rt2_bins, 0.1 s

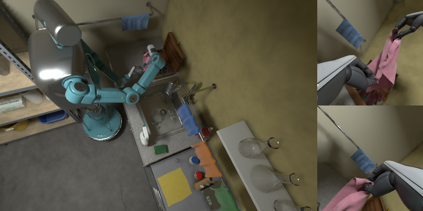R 539 35 367, 12 47 -87, 9 87 49, 0, tips 15 43 122, 21 55 124, 4 54 123. L 501 18 174, 96 -25 -9, -27 -90 -34, 0, tips 14 -44 123, 21 -54 125, 4 -51 124. Base. Camera 172 -710 1278, 27 32 -91, 92 -36 15

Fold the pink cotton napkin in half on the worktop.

0 128 126 127 127 127 128 255 128 128 128 128 128 128 128 128 128 127 130 129 132 128 129 255 128 128 128 128 128 128 128 128 128 128 128 128
